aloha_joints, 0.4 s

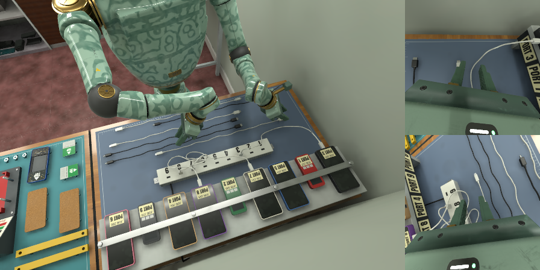R joints 85 9 -107 89 126 -132 65, 411 -111 114, -2 -55 -83, -92 33 -19, 29. L joints 26 13 -22 97 22 -132 -59, 507 323 107, 31 64 -71, 89 -45 -1, 32. Torso joints 388. Base. Camera 781 -194 832, -42 21 -88, 47 88 -1
[0.452, 0.220, -0.387, 1.702, 0.379, -2.303, -1.030, 0.29, 1.477, 0.154, -1.872, 1.557, 2.198, -2.309, 1.139, 0.26, 0.388, 0.000, 0.000, 0.000]

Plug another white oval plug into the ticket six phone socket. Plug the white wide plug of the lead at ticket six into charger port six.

[0.444, 0.111, -0.344, 1.573, 0.276, -2.355, -0.860, 0.29, 1.411, 0.150, -1.951, 1.502, 2.245, -2.420, 0.980, 0.26, 0.389, 0.000, 0.000, 0.000]
